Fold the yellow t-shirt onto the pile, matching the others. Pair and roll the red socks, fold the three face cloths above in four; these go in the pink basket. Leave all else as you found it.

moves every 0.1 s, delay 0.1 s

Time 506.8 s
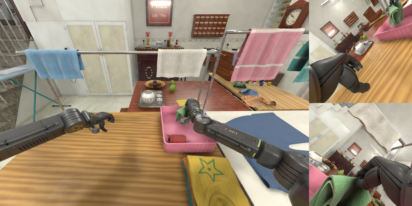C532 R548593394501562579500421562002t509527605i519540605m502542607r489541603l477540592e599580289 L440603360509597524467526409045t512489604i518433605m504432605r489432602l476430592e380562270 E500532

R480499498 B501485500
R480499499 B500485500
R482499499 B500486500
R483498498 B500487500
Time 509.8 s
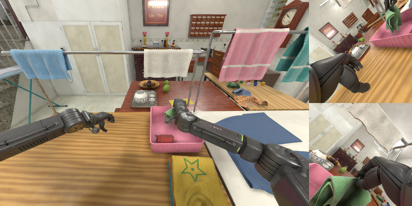C532 R530592389500570571500429570002t509527605i518540605m502542607r489541603l477540592e591580295 L440603360509597524467526409045t512489604i518433605m504432605r489432602l476430592e381562270 E500532

R500497476481500500500
R500498477480499500500
R501500479480500500500e503482503
R501500481481500500500
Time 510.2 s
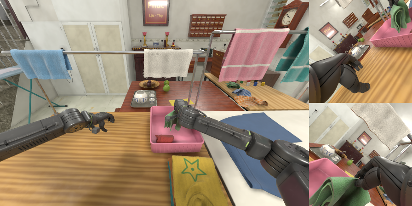C532 R530592382500583556500444583002t509526605i518540605m502541607r489540603l477540592e594576295 L440603360509597524467526409045t512489604i518433605m504432605r489432602l476430592e381562270 E500532

R500502487482500500500
R500505494483500500500
R500509504485500500500
R500513513487500500500
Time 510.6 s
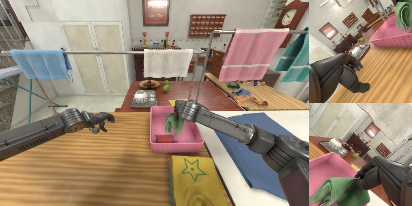C532 R530593378500592539500461592002t509526605i518539605m502541606r489540602l477540592e594571296 L440603360509597524467526409045t512489604i518433605m504432605r489432602l476430592e381562270 E500532

R501516520489500500500
R501518523490500500500t507538481
R501519523491500500500
R500519522493500500500
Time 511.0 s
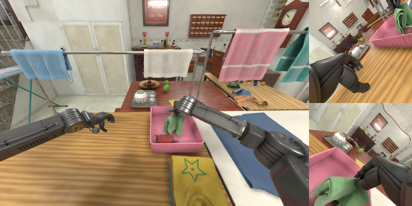C532 R530599383500596527500473596002t509526605i518539604m502541606r489539602l477540592e589571299 L440603360509597524467526409045t512489604i518433605m504432605r489432602l476430592e381562270 E500532

R500519521494500500500
R501519520494500500500
R501519519494500500500
R501519518494500500500
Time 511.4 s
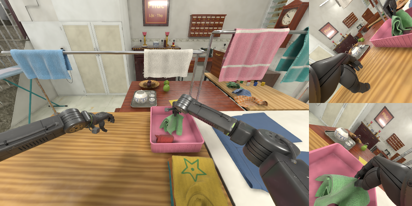C532 R530605390500598520500480598002t509526605i518539604m502541606r489539602l477540592e583571302 L440603360509597524467526409045t512489604i518433605m504432605r489432602l476430592e381562270 E500532

R501516516495500500500
R501513512
R500508507498500500500
R501504503
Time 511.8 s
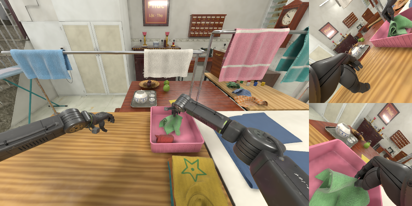C532 R530610395500599515500485599002t509526605i518539604m502541606r489539602l477540592e577572304 L440603360509597524467526409045t512489604i518433605m504432605r489432602l476430592e381562270 E500532

hold
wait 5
R502499499
hold
hold
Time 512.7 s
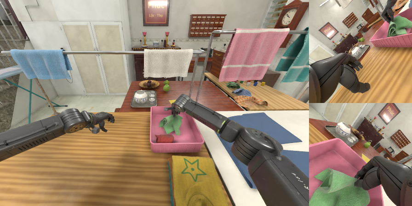C532 R530611396500599514500486599002t509526605i518539604m502541606r489539602l477540592e575572304 L440603360509597524467526409045t512489604i518433605m504432605r489432602l476430592e381562270 E500532

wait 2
R501501502
R500503505499500501500
R500506510498500501500
R499509514
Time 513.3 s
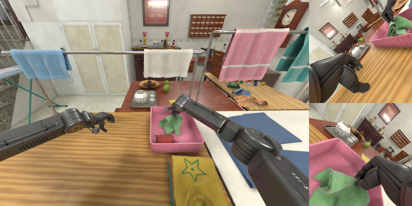C532 R531611396500599514500486599002t509526605i518539604m502541606r489539602l477540592e575572305 L440603360509597524467526409045t512489604i518433605m504432605r489432602l476430592e381562270 E500532

R500511516498500500500
R500512516498500500500
R500513515
R501514514499501500500
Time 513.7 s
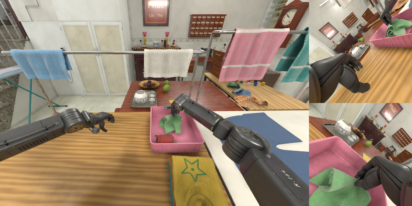C532 R530615401500599511499489599002t509525605i518539604m502541606r489539602l477540592e568572306 L440603360509597524467526409045t512489604i518433605m504432605r489432602l476430592e381562270 E500532

R501515513
R501515512
R501516511500500500500
R500514507
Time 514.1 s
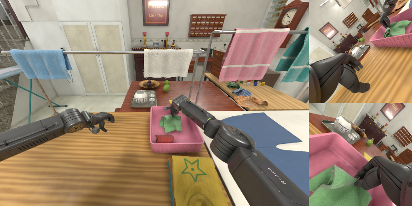C532 R530619406499599510500490599002t509525605i518539604m502541606r489539602l477540592e558572308 L440603360509597524467526409045t512489604i518433605m504432605r489432602l476430592e381562270 E500532

R501510503e456492500
R501505499
hold
hold
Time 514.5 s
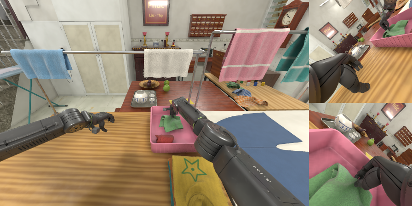C532 R530623409499599510500490599002t510526605i518539604m502541606r489539602l477540592e545570308 L440603360509597524467526409045t512489604i518433605m504432605r489432602l476430592e381561270 E500532

hold
hold
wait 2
R501498496e510506502 L501498499
Re517509501 Le501505501
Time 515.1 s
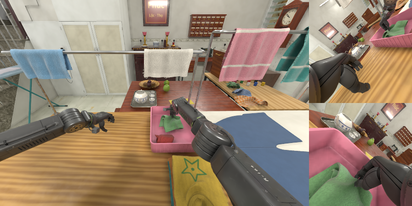C532 R530623409500599510500490599002t510526605i518539604m502541606r489539602l477540592e544570308 L440603360509597524467526409045t512489604i518433605m504432605r489432602l476430592e381561270 E500532

Re521513502 Le501509501
Re518514502 Le500513501
Re514514502 Le500515502
Re511514502 Le501515502
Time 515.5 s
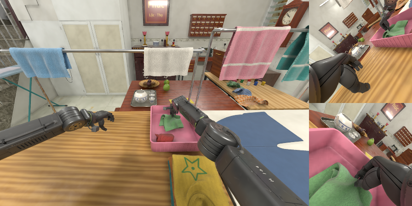C532 R530620409500599510500490599002t510526605i518539604m502541606r489539602l477540592e549570308 L440600360509597524467526409045t512489604i518433605m504432605r489432602l476430592e381561270 E500532

Re508514502 Le501515502
Re506514502 L501499499e501515502
R501500497e504513502 Le501515502
Re503511502 Le501514503
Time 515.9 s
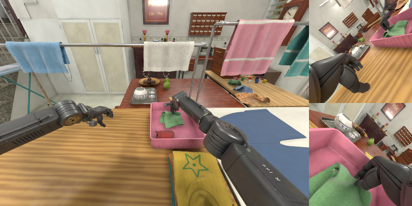C532 R530614409500599510500490599002t510526605i518539604m502541606r489539602l477540592e553568309 L440594360509597524467526409045t512489604i518433605m504432605r489432602l476430592e381559270 E500532

hold
hold
hold
hold
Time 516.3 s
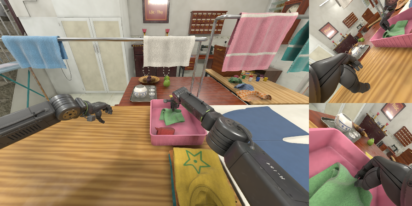C532 R530608408500599510500490599002t510526605i518539604m502541606r489539602l477540592e555565309 L440588360509597524467526409045t512489604i518433605m504432605r489432602l476430592e381557270 E500532

R502494496
R503487494499500500500
R505477490
R506470486498500500500
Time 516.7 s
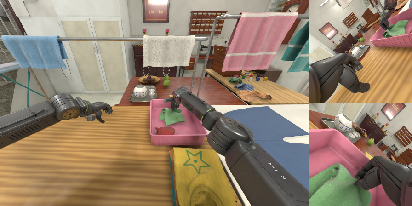C532 R530607408500599510500490599002t510526605i518539604m502541606r489539602l477540592e556565309 L440588360509597524467526409045t512489604i518433605m504432605r489432602l476430592e381557270 E500532

R507467482497500500500
R508466480
R509466478497500500500
R510467476
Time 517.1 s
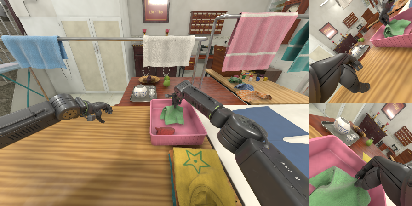C532 R532598404500600508500492600002t509525605i518539604m502541606r489539602l477540592e564562308 L440588360509597524467526409045t512489604i518433605m504432605r489432602l476430592e381557270 E500532

R511468473497500500500
R512469470
R512472468497500500500e532487491
R511477466e532484489 Le501501502
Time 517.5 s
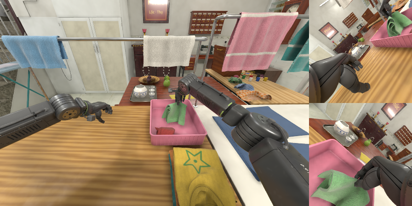C532 R535588396500600506500494600002t510525605i518538604m502541606r489539602l477540592e574559306 L440588360509597524467526409045t512489604i518433605m504432605r489432602l476430592e380557270 E500532

R511485465497500500500e532484487
R509492464e532484485
R509497463497500500500e530485485
R508499461497500500500e529484484
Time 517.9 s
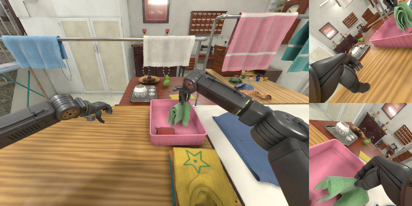C532 R538582386500600504500496600001t509525605i518538604m502540606r489539602l477540592e585555303 L440588360509597524467526409045t512489604i518433605m504432605r489432602l476430592e380557270 E500532

R508499460497500500500e528480482
R507500459497500500500e526477481
R506500464497500501500e521478483
R504500470497500501500e516481486
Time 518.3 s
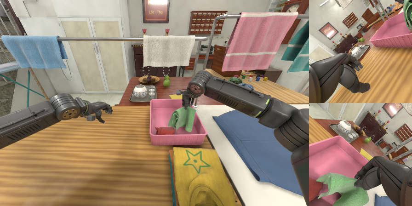C532 R540582375501600503500497600001t509525605i518538604m502540606r489539602l477540592e594549297 L440588360509597524467526409045t512489604i518433605m504432605r489432602l476430592e380557270 E500532

R503500480e509486491
Re504493496
hold
hold
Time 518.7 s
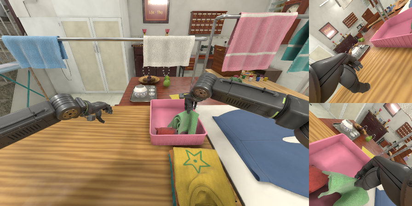C532 R541582367500600501500499600001t509525605i518538604m502540606r489539602l477540592e598544293 L440588360509597524467526409045t512489604i518433605m504432605r489432602l476430592e380557270 E500532

hold
hold
hold
hold
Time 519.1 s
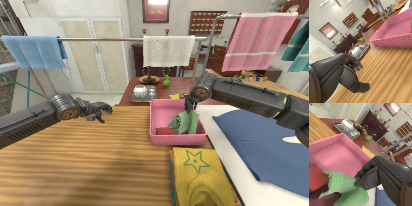C532 R541582367500600500500500600001t509525605i518538604m502540606r489539602l477540592e599544293 L440588360509597524467526409045t512489604i518433605m504432605r489432602l476430592e380557270 E500532

hold
hold
hold
hold
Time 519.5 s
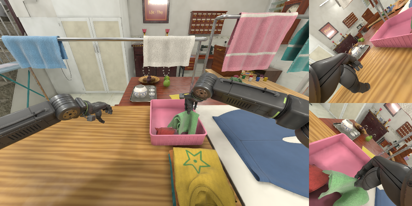C532 R541582367500600500500500600001t509525605i518538604m502540606r489539602l477540592e599544293 L440588360509597524467526409045t512489604i518433605m504432605r489432602l476430592e380557270 E500532

hold
hold
R500502501499500500500
R500506503e495497503
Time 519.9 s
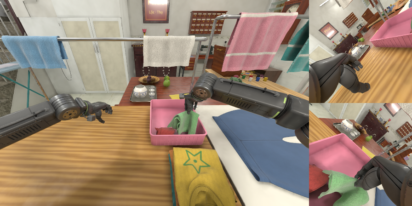C532 R541582367500600500500500600001t509525605i518538604m502540606r489539602l477540592e599544293 L440588360509597524467526409045t512489604i518433605m504432605r489432602l476430592e380557270 E500532

R500511506498500500500e493496504
R500514509497500500500e491498506
R500515512497500500500e489501508
R500514514497500500500
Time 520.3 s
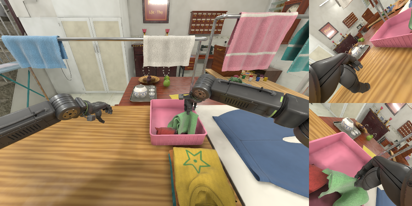C532 R541585369500600498500502600001t510525605i518538604m502540606r489539602l477540592e597543294 L440588360509597524467526409045t512489604i518433605m504432605r489432602l476430592e380557270 E500532

R500513516
R499512518
R499511519499500500500
R498510520
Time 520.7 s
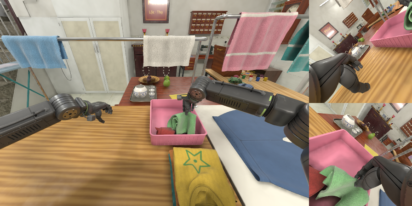C532 R541590374500600495500505600001t510525605i518538604m502540606r489539602l477540592e594545297 L440588360509597524467526409045t512489604i518433605m504432605r489432602l476430592e380557270 E500532

R499510520
R499510520
R499510519
R499511519
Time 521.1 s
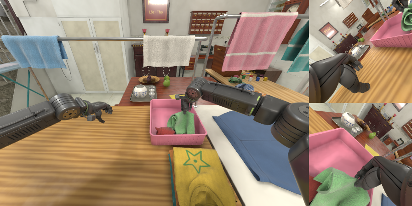C532 R540593380500600494500506600001t510525605i518538604m502540606r489539602l477540592e589547300 L440588360509597524467526409045t512489604i518433605m504432605r489432602l476430592e380557270 E500532

R499512518
R499513517501500500500
R498513517
R499513516
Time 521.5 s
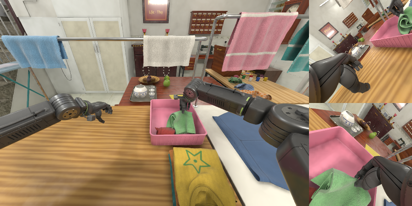C532 R540597386500600495499505600001t510525605i518538604m502540606r489539602l477540592e584550303 L440588360509597524467526409045t512489604i518433605m504432605r489432602l476430592e380557270 E500532

R499511514501500500500
R499510511
hold
hold
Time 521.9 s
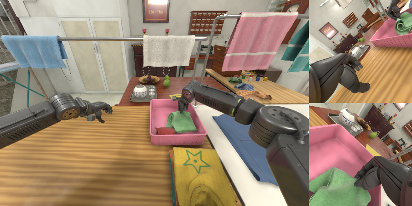C532 R539601391500600495499505600001t510525605i518538604m502540606r489539602l477540592e579552305 L440588360509597524467526409045t512489604i518433605m504432605r489432602l476430592e381557270 E500532

R500500500501500500500
hold
hold
hold
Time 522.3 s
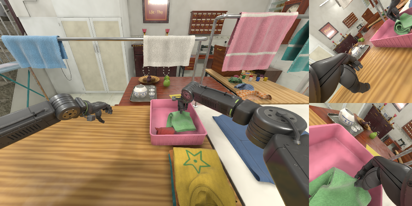C532 R539601392500600496499504600001t510525605i518538604m502540606r489539602l477540592e578553305 L440588360509597524467526409045t512489604i518433605m504432605r489432602l476430592e380557270 E500532

R501501501
R501502503
R501505506501500500500
R501506508
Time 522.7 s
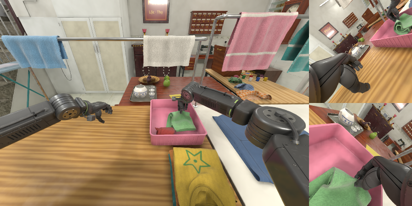C532 R539602393500600496499504600001t510525605i518538604m502540606r489539602l477540592e578553305 L440588360509597524467526409045t512489604i518433605m504432605r489432602l476430592e380557270 E500532

R501507510502501500500
R501507511
R500507511502500500500
R501508511502500500500
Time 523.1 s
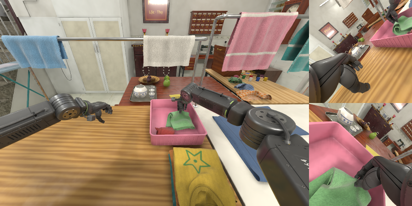C532 R539604396500600498500502600001t510525605i518538604m502540606r489539602l477540592e575555306 L440588360509597524467526409045t512489604i518433605m504432605r489432602l476430592e381557270 E500532

R500508511502500500500
R501508511502501500500
R501508511503500500500
R501509511503500500500
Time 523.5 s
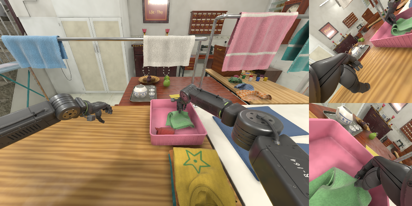C532 R539607400500600499500501600001t510525605i518538604m502540606r489539602l477540592e570557307 L440588360509597524467526409045t512489604i518433605m504432605r489432602l476430592e380557270 E500532

R501509511504500500500
R501509511
R500508511504500500500
R500508511504500500500
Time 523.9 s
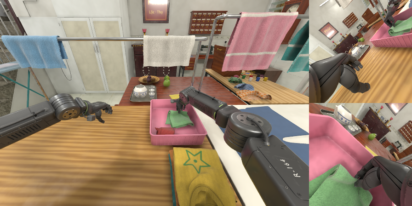C532 R539610404500600503500497600002t509525605i518538604m502540606r489539602l477540592e566560308 L440588360509597524467526409045t512489604i518433605m504432605r489432602l476430592e380557270 E500532

R500507511504500500500
R501507511504500500500
R501506509504500500500
R501505506e459507500
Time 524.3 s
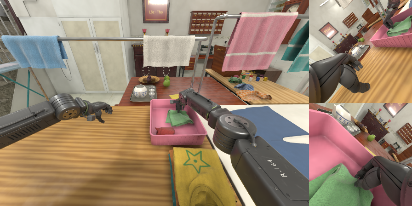C532 R539612409500600506500494600002t509525605i518539604m502541606r489539602l477540592e558563309 L440588360509597524467526409045t512489604i518433605m504432605r489432602l476430592e381557270 E500532

Re467504499
hold
hold
hold
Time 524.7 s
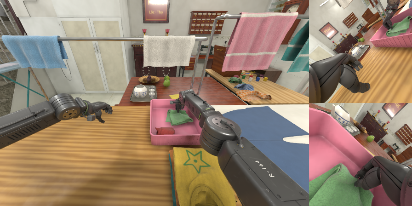C532 R539613410500600508500492600002t510526605i518539604m502541606r489539602l477540592e548564309 L440588360509597524467526409045t512489604i518433605m504432605r489432602l476430592e381557270 E500532

hold
hold
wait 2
R501499498t507536483i497484492m502490495l500501500e509500500
R501499497t505524491i499496498m501499498r499506501l498507501e517501500
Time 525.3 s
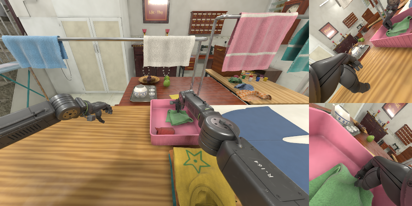C532 R539613410500600509500491600002t509526605i518539604m502541606r489539602l477540592e547564309 L440588360509597524467526409045t512489604i518433605m504432605r489432602l476430592e381557270 E500532

Rt504505498i500511501m501509499r499515501l499516501
R501499496t503495499i500517501m500516499r499517500l500518501
R501497496t503491500i499516500m501513499r501513499l501512500
R501496495501501500500t502490500i499514499m501512499r501508499l501505499
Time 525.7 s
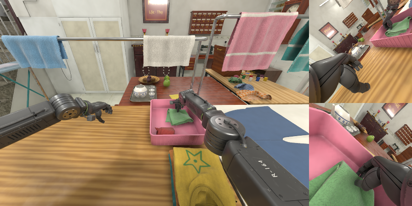C532 R539613410500600509500491600014t512526604i518552606m503553606r488554603l476556593e551564309 L440588360509597524467526409045t512489604i518433605m504432605r489432602l476430592e381557270 E500532

Rt501492500i499505500m501505500r501503500l501503499
Rm500501500
R501499497500500500500i500498500m500498500
R501499497
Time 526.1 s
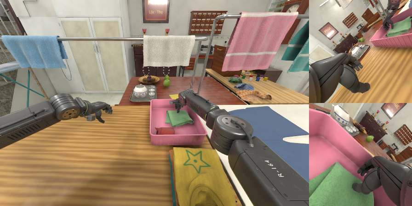C532 R539612410500600509500491600030t513517604i517560606m504560605r489559602l477560592e556563309 L440588360509597524467526409045t512489604i518433605m504432605r489432602l476430592e380557270 E500532

hold
Rt501500500
Rt500501500
hold
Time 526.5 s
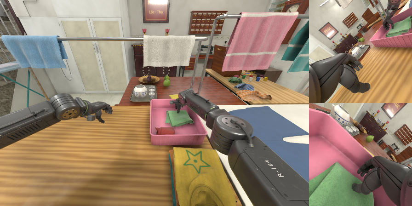C532 R539612410500600509500491600029t513517604i517559605m504559605r489559602l477561592e556563309 L440588360509597524467526409045t512489604i518433605m504432605r489432602l476430592e381557270 E500532

Rt500502500
Rt499502500
hold
hold
R501499497
R501499496
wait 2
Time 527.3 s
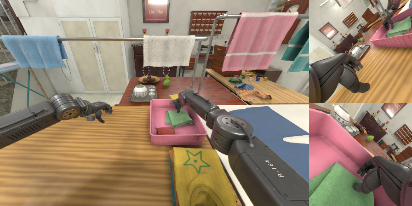C532 R539612410500600509500491600027t513519604i517559605m504559605r489559602l477561592e557563309 L440588360509597524467526409045t512489604i518433605m504432605r489432602l476430592e381557270 E500532

hold
hold
R500494497
R500488496
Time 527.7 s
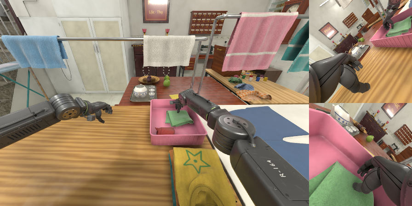C532 R539612409500600509500491600026t512520604i517559605m504559605r489559602l477561592e558563309 L440588360509597524467526409045t512489604i518433605m504432605r489432602l476430592e381557270 E500532

R501480494501499500500
R501475491502499500500
R501473488503499500500
R501473485503500501500
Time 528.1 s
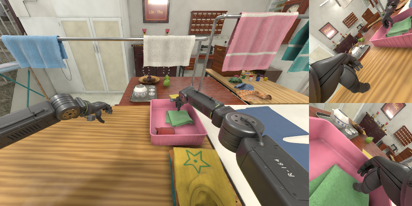C532 R539607408501599510500490599026t512520604i517559605m504559605r489559602l477561592e562561309 L440588360509597524467526409045t512489604i518433605m504432605r489432602l476430592e381557270 E500532

R501475482503500501500
R501477478503500501500
R501479474504500500500
R501481471504500500500
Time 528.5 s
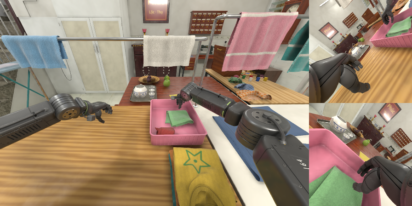C532 R539599403500599514500486599026t512520604i517559605m504559605r489559602l477561592e573556307 L440588360509597524467526409045t512489604i518433605m504432605r489432602l476430592e381557270 E500532

R501485472
R501489475502500501500
R500494483
R500497490
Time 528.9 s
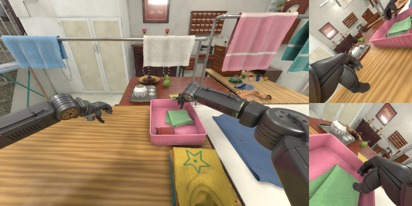C532 R539594396500598518500482598026t512520604i517559605m504559605r489559602l477561592e583553303 L440588360509597524467526409045t512489604i518433605m504432605r489432602l476430592e380557270 E500532

hold
hold
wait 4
R500500501
hold
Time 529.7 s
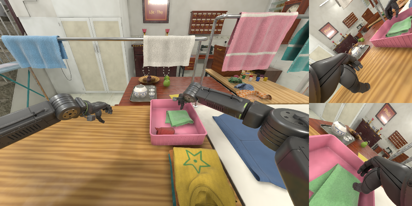C532 R539594394499598517500483598026t512520604i517559605m504559605r489559602l477561592e585553302 L440588360509597524467526409045t512489604i518433605m504432605r489432602l476430592e380557270 E500532

hold
hold
R501499499
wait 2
R505495495501498500500e505496498 L507497502t500494500i500505500m500505500r500505500l500505500
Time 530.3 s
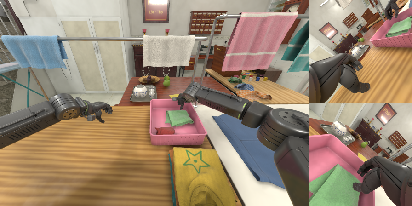C532 R539594395499598517500483598026t512520604i517559605m504559605r489559602l477561592e585553302 L440588360509597524467526409045t512489604i518433605m504432605r489432602l476430592e380557270 E500532

R510490490501496500500e514492492 L514495505499500500500
R518483484502493500500 L525492511t500494500m500505500r500505500l500505500
R524479479503490500500 L534489514498499501500t500496500i500504500m500505500r500505500l501504500
R527476475503488500500 L540488517i500501500m500501500e527492536
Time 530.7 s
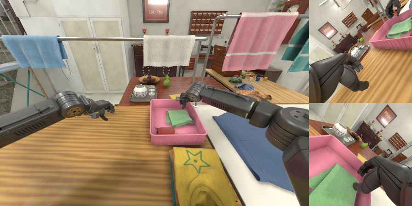C532 R542591392499598519495481598026t512520604i517559605m504559605r489559602l477561592e589551300 L444587362509597523467525409034t513484604i518437605m504437605r489437602l476435592e382557273 E500532

R528475474503487500500 L543489518498499501500t501488498i500506499m500503499r500502500
R527477473503487500500 L543491518498499501500t500499500i499500500m500501500l500501500
R527478473503488500500 L543493518498499501500t501491498i500505499m500504499
R526480473503488501500 L543496517498498501500t499504501i500499501m500501501
